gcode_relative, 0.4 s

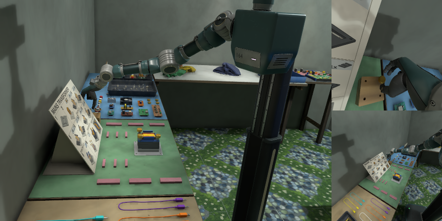R 540 -647 94, 0 0 -100, 64 -77 0, 35, tips 15 22 124, 24 72 125, 6 72 125, -10 40 66, -21 39 60. Base. Camera 897 803 644, -47 -81 -35, -88 48 7

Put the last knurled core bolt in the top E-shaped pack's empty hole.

G91 G1 X1.1 Y0.5 Z-13.8 A0.0 B0.0 C0.0 S35.8
